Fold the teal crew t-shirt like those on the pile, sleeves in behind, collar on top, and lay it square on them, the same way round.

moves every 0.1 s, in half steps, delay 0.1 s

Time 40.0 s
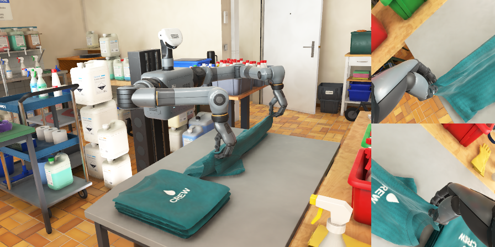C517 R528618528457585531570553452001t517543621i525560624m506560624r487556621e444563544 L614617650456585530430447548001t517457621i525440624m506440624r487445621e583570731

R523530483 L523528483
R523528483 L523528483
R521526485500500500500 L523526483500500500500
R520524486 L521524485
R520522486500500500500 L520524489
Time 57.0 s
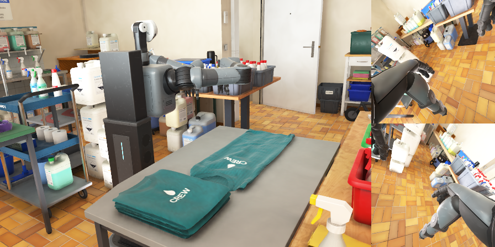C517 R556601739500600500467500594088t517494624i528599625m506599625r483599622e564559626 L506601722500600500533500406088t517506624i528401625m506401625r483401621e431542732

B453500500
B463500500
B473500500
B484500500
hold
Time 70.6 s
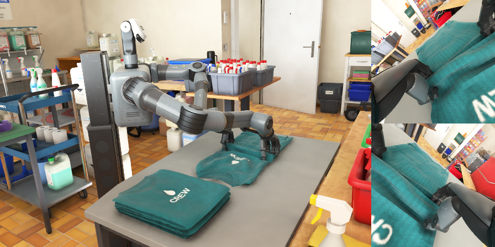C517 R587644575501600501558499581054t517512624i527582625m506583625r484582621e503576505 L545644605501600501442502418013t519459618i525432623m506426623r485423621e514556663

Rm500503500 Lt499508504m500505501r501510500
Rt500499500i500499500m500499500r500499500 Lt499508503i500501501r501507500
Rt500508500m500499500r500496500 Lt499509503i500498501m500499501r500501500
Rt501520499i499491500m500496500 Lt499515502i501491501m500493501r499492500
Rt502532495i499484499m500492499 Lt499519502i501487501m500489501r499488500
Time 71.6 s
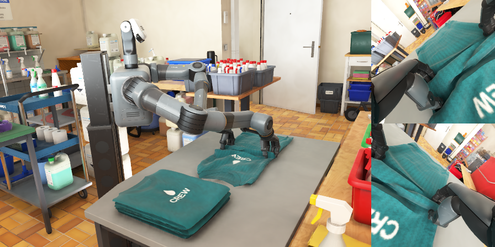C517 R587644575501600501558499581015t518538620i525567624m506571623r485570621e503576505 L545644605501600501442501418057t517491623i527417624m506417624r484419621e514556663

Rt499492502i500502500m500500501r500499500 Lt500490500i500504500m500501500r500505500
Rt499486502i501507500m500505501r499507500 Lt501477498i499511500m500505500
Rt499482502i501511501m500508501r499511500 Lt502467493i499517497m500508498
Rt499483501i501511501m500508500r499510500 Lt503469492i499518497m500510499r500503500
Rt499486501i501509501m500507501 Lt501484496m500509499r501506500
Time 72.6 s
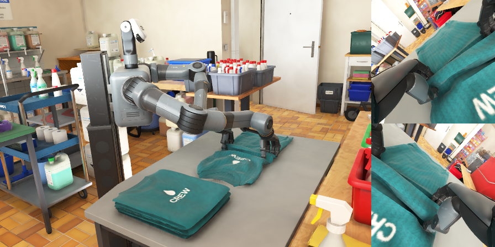C517 R587644575501600501558499581050t517513623i526579625m506580625r485577621e503576505 L545644605501600501442502418016t517465621i525435623m506430624r486433621e514556663

Rt503533493i499484497m500492498 Lt499517502i501489501m500493501r499490500
Rt503529492i499484497m500491498r500497500 Lt500516501i501488501m500493501
Rt501514496i499491498m500493499r501494500 Lt500513501i501490501m500494501
Rt499499501i500497500r501493500 Lt500510501i501492501r500498500
Rt499494503i500499501m500498501r501494500 Li501493501m500497501
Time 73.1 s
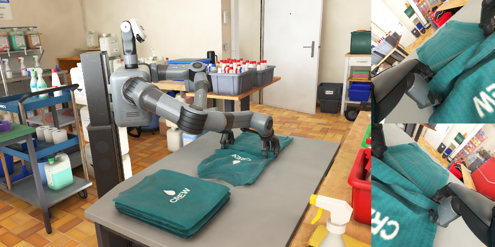C517 R587644575501600501558499581012t518540619i525567623m506570623r485570621e503576505 L545644604501600501442501418044t517484624i526424624m506423624r485423621e514556663

Rt499494503m500498501 Lt500501500i500499500m500501500r500502500
Rt500493502i500501501m500500501r500500499 Lt500491499i500503500r500505500
Rt499489502i501505501m500503501r500505500 Lt501480497i499509499m500504499
Rt499485502i501508501m500505501r499508500 Lt502471493i499514497m500507498
Rt499486502i501509501m500506501r499507500 Lt502475493i499514497m500508498r500502500
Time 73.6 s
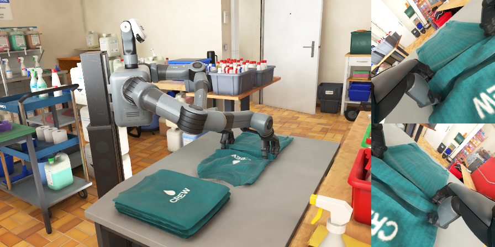C517 R587644575501600501558499581027t517527623i526569624m506572624r485571621e503576505 L545644605501600501442502418024t517468621i526430624m506426623r485427621e514556663

Rt500488501i501508501 Lt501490498i499508499m500506500r500504500
Rt500491500m500504500 Lt500503502i500501501r501506500
Rt500493500i500504500 Lt499507503r501506500
Rt500499500i500499500m500499500r500498500 Lt499506503m500501501
Rt500508500i500496500r500495500 Lt499507502i500498501m500499501r500501500
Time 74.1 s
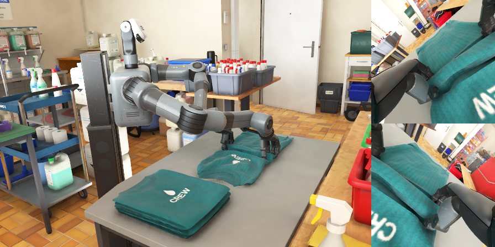C517 R587644575501600501558499581043t517516623i526576625m506576624r485575621e503576505 L545644605501600501442502418013t518464621i525436623m506432623r486434621e514556663

Rt501520497i499490498m500495499 Lt499511502i501494501m500497501r500495500
Rt503531492i499484496m500492498 Lt500514502i501492502m500495501r499492500
Rt503526492i499485496m500492498r500497500 Lt500512502i501492502
Rt501510497i499493499m500495500r500495500 Lt500510501i501492501m500496501
Rt500499501i500498500 Lt500507501i501492501m500497501
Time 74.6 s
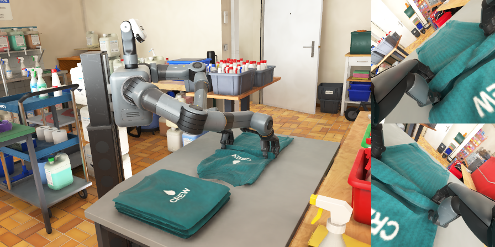C517 R587644575501600501558499581011t518539619i525564623m506569623r486568621e503576505 L545644604501600501442501418032t517478624i526430624m506428624r485427621e514556663

Rt499496502i500499501m500498501r500496500 Lt500506500i501493501
Rt499497502r500497500 Lt500501500i500498501m500501501r500502500
Rt499496502i500501501m500500501r500499500 Lt500493499i500501500m500501500r501506500
Rt499492502i500504501m500502501r500504500 Lt501484498i500506499m500503499
Rt499489502i501506501m500503501r499507500 Lt502477495i499510498m500505498
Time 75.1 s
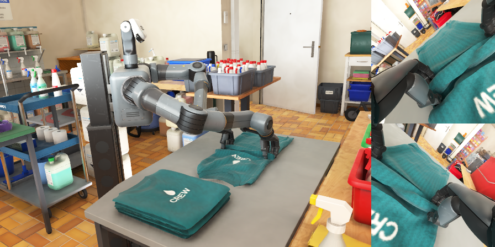C517 R587644575501600501558499581017t517533622i525565624m506568624r486565621e503576505 L545644605501600501442502418030t517475623i526429624m506428624r485431621e514556663

Rt500489501i501506501m500504500 Lm500505499r500502500
Rt500490501i501506501 Lt500493498i500505499r500502500
Rt500492500m500503500 Lt499502501i500501500r500503500
Rt500493500i500504500 Lt499506503i500499501m500501501r500503500
Rt500499500i500501500m500499500r500498500 Lt499506502
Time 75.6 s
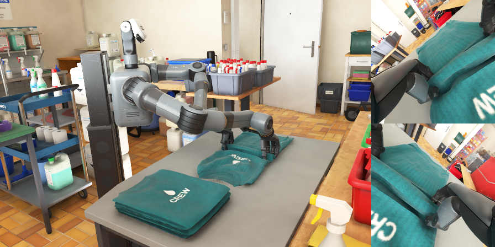C517 R587644575501600501558499581033t517521623i526571625m506572624r485571621e503576505 L545644605501600501442502418012t518463621i525436623m506433623r486435621e514556663

Rt500505500i500498500m500499500r501494500 Lt500506502i500498501m500500501r500501500
Rt501517497i499491498m500496499 Lt500507501i500497501m500499501r500497500
Rt502528492i499485496m500493498 Lt500509501i500495501m500498500r500495500
Rt503528490i499484495m500492498 Lt499508501
Rt502515495i499491498m500495499r500498500 Lt499507501i500495501m500498501r500497500
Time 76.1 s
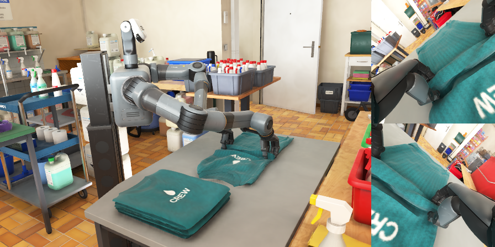C517 R587644575501600501558499581009t517539620i525563623m506567623r486565621e503576505 L545644605501600501442501418023t517473623i525435624m506432624r486432621e514556663

Rt501506499i499494499m500497500r500497500 Lt500502501i500497501m500501501r500501500
Rt501504499r500497500 Lt500495499i500500501m500500501r500505500
Rt500502500i500496499m500498500r500497500 Lt501489498i500503500m500501500
Rt500500501i500497500r500497500 Lt501485497i500505499m500503499r500504500
Rm500499500 Lt501488497i500506498
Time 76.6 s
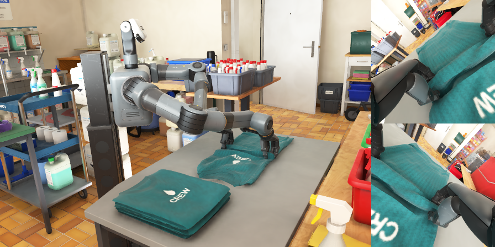C517 R587644575501600501558499581011t517536622i525562623m506566623r486562621e503576505 L545644605501600501442502418014t517466622i525436624m506433624r486436621e514556663

Rm500499500 Lt501486496i499508498m500505499r500502500
Rt500503499i500497499m500498500r500498500 Lt501488496i499508498m500505499r500502500
Rt501509497i499493498m500496499 Lt502484493i499511496m500506498r500502500
Rt501513495i499491497m500495499 Lt503482492i499513496m500506498r500503500
Rt503522491i499486495m500492498 Lt503480491i499514495m500507498
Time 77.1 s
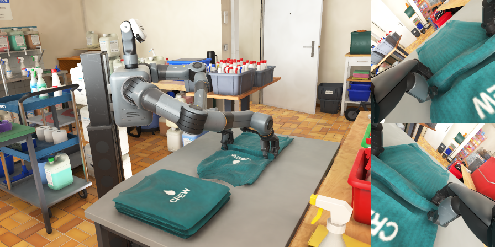C517 R587644575501600501558499581009t517537622i525561624m506564623r486560621e503576505 L545644605501600501442501418003t517459620i525439623m506438623r486439621e514556663

Rt503526488i499483494m500491497 Lt503479490i499515495
Lt503477489i499516494m500507498r500502500
Rt503526488i499483494r500498500 Li499517494m500508497
Ri499482493m500491497 Lt504476488r500502500
Rt504527487r500498500 Lm500508497
Ri498481493m500490497r500498499 Li499518493r500502500
Lm500509497
Rr500498500 Lt504475488
Rt504528486i498481492m500490496r500498500
Rr500497500
Lt504475487i498519493r500501500
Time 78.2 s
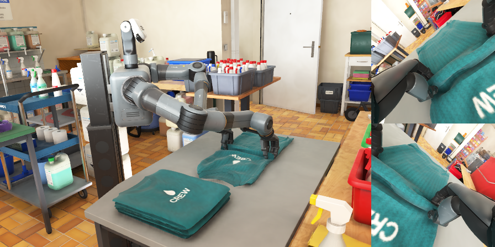C517 R587644575501600501558499581006t517538622i525560624m506562624r487557622e503576505 L545644605501600501442502418002t517458621i525440624m506439624r487444621e514556663

hold
Ri498480492
Lt504474487m500509496
hold
Rt504529486 Lr500501500
R500502497m500490496 L500504500m500510496
R500498497 L500500500
R501490499 L500492500
R503482500 L500482500i498519492
R501472501 L500474500
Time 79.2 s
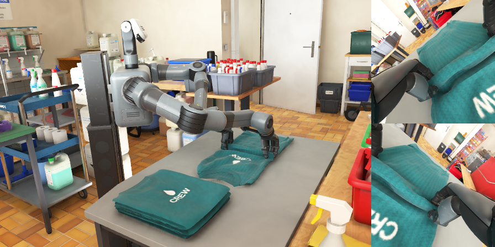C517 R587642575501600501558499581006t517538622i525560625m506561624r487557622e502575504 L545642604501600501442501418002t517459621i525440624m506440624r487444621e514555663

R500466500 L500468503499500501500
R501466499499500501500 L500466503
R501466499 L500466500
R500464500 L500466500e499478504
R500464500e503480494 L500464500e499474507
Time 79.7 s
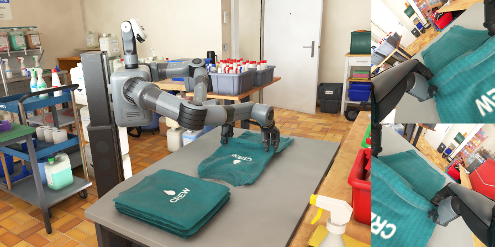C517 R587632575500600500558500581006t517538622i525560625m506561624r487557622e502571503 L545633605500600500442500418002t517459621i525440624m506440624r487444621e514550666

R500464500 L499462501e497476506
R500462500 L499464501
R500464500 L500464500
R500464500 L500464500
R500464500 L500464500
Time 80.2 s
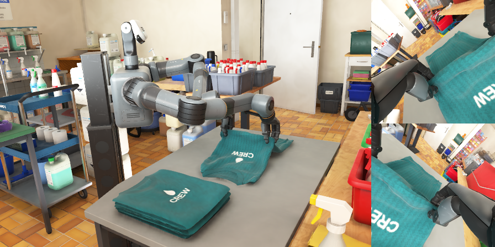C517 R587622575500600500558500581006t517538622i525560625m506561624r487556622e502566502 L545622605500600500442500418002t517459621i525440624m506440624r487444621e513544668

R500464500 L500464500
R500464500 L499464501
R501464501 L499464501
R500464500 L500464500
R500464500 L500464500e496480501
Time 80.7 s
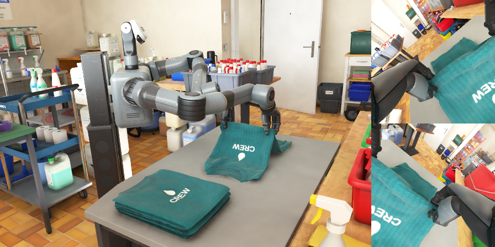C517 R588613575500600500558500581006t517538622i525560625m506561624r487556622e502563502 L545612605500600500442500418002t517459621i525440624m506440624r487444621e512540670

R500462500 L500466500e492464500
R500464500 L500464500e489454494
R500466500 L499464501e489460497
R500466500 L499466501
R500468500 L500472500
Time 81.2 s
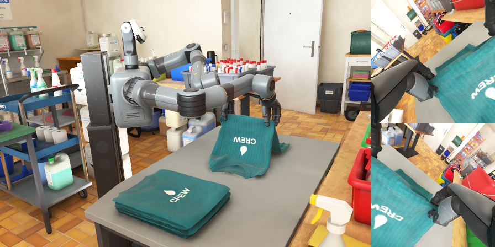C517 R588603575500600500558500581006t517538622i525560625m506561624r487556622e503559502 L545603605500600500442500418002t517459621i525440624m506440624r487444621e510530669

R501474499 L500476500e493480499
R501482499 L500482500e490472496
R500488500 L500486500e490474496
Le494486497
R499498501
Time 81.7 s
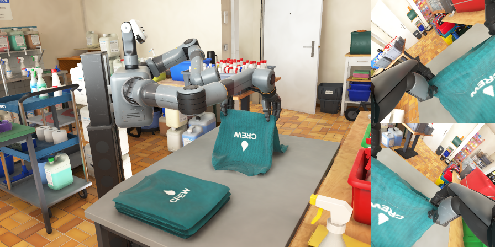C517 R588598575500600500558500581006t517538622i525560625m506561624r487556622e503558502 L545598605500600500442500418002t517459621i525440624m506440624r487444621e508525668

hold
hold
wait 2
R500496500 L497496500
R501492499 L499490501
R501486499 L499486501
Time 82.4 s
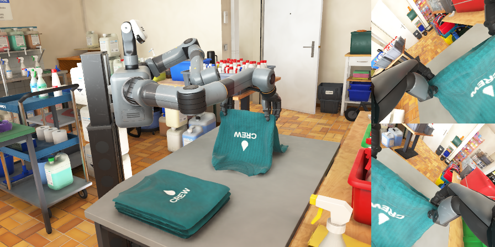C517 R588598575500600500558500581006t517538622i525560625m506561624r487556622e503557502 L545597605500600500442500418002t517459621i525440624m506440624r487444621e507525669

R500482500 L499484501
R499478501 L499480501
R499476501 L500476500
R500472500 L500472500e489476497
R500468500 L499468501e480460494
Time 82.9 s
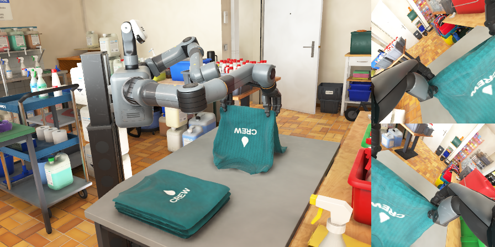C517 R588592575500600500558500581006t517538622i525560625m506561624r487556622e503556502 L545592605500600500442500418002t517459621i525440624m506440624r487444621e506521669

R499464501 L499464501e483466497
R497460500 L497460500e487478501
R500458500 L500458500e489482503
R500456500 L500456500e482472498
R500452503 L500454500e475462494
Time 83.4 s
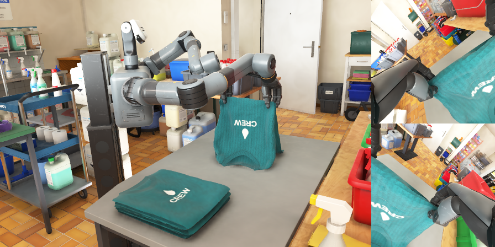C517 R588581575500600500558500581006t517538622i525560625m506561624r487556622e504552503 L545581605500600500442500418002t517459621i525440624m506440624r487444621e501513669

R499452501 L499452501e477468497
R497452500 L499452501e484478501
R500454500 L499454501e480474497
R500456500 L499456501e473466493
R496456499 L497456500e477472497
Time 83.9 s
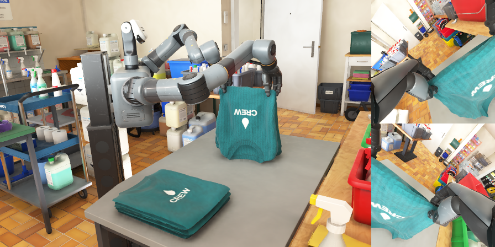C517 R587568575500600500558500582006t517538622i525560625m506561624r487556622e505547505 L544568605500600500442500418002t517459621i525440624m506440624r487444621e495505668

R493458496499502501500 L496456499499502501500e484484501
R490460496 L493462499499504501500
R486464494499504501500 L490466498499504501500
R483468491497506503500e489478494 L487468498499504501500
R479472487497506503500 L486472497497506503500
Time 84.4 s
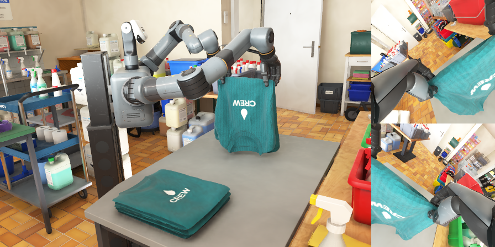C517 R584558573499600499561502580006t517538622i525560625m506561624r487556622e504543505 L542558605499600499440498420002t517459621i525440624m506440624r487444621e491501669

R476474487497506503500 L482474496497506503500
R475476486497506503500 L482476496497506503500
R473478484497506503500 L482478496497508503500
R472478486497508503500 L482478496497508503500
R472478486496508504500 L482480496497508503500
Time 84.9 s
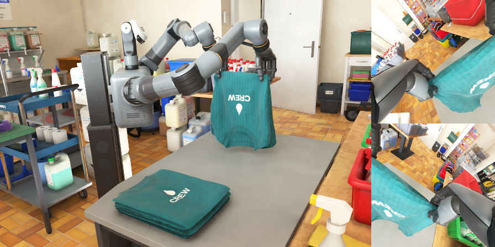C517 R577552569496600496566505575006t517538622i525560625m506561624r487556622e500539502 L537551603496600496435494424002t517459621i525440624m506440624r487444621e489499671

R472480486496508504500 L482482496496508504500
R472484486497508503500 L480484497496508504500
R469488485496508504500 L480486497496508504500
R468490484496508504500 L479488496497508503500
R468492484496508504500 L479492496497508503500
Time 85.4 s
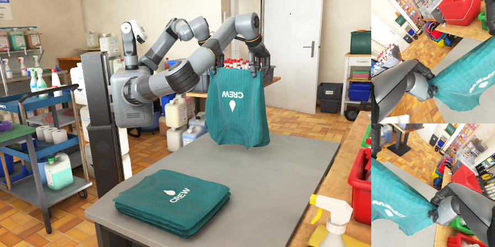C517 R569547564493599493571510570006t517538622i525560624m506561624r487556622e495537498 L532547602492599493429490430002t517459621i525440624m506440624r487444621e487498674

R468494484496508504500 L479496496496510504500
R466496485496508504500 L479498496496510504500t504473486
R466498485496510504500 L479498496496508504500
R466498485497510506500 L479498496496508504500
R465498484497510506500r500498499 L479498496496510504500
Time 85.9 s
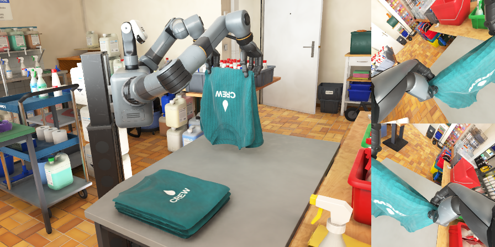C517 R560547560488599490576515563006t516538622i525559624m506561624r487556622e488535494 L526547600488599490424485437002t518459621i525440624m506440624r487444621e486498677

R465498484497508506500t505530486 L479498496497510506500e493494510
R466498485496508504500 L479498496497510506500r500501499
R466498485496510504500 L479498496496508504500
R466498485497510506500i498480492 L479498496496508504500
R465498487497508506500m500490496 L479498496497510506500
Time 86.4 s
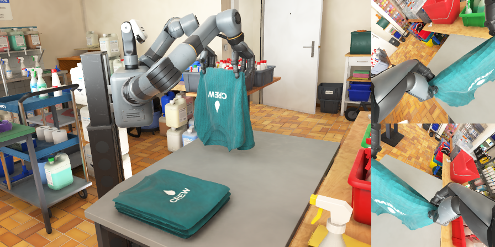C517 R550546555483598488581521555006t516538622i525559625m506561624r487556621e480533491 L520546599483598488419479444002t518459621i525440624m506440624r487445621e485498679

R465498487497508506500 L479500496497510506500
R465498484497510506500t505531485r500498500 L480500494497508506500
R465498484497510506500m500490496 L480498494499508504500
R466498485497510506500 L479498496499510504500
R465498487497510506500 L479498496497510506500i498520492
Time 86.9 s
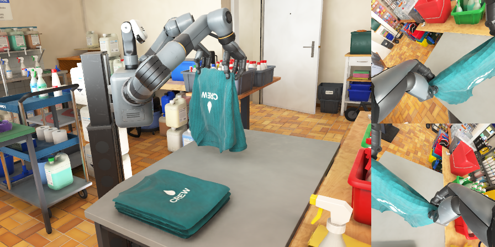C517 R540546551477597487584526547006t515537622i525559625m506561624r487556622e472531488 L514546597478597488416474452002t518459621i525440624m506440624r487445621e485498681

R465498487497508506500 L480498494496510504500
R466498485497508506500 L480498494496508504500
R468498487499508504500 L482498493497508506500
R469498488499508504500 L483498494499508504500
R473498490499508504500 L484500496499508504500
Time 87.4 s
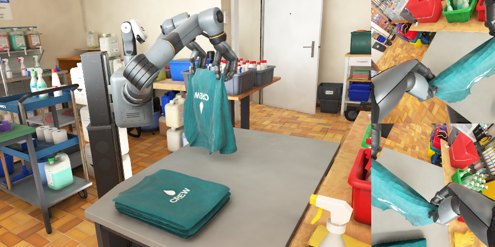C517 R531546547472595488587530540006t515537622i525559625m506561624r487556622e463529487 L509546595472595487413470460002t518459621i525440625m506440624r487445621e485499682

R475498491499506504500 L487500496499506504500
R479498493499506504500 L487500496499506504500
R482500493497506503500 L489498497499506504500
R485500493497504503500 L492498497
R487498496500502503500 L493500499499502501500
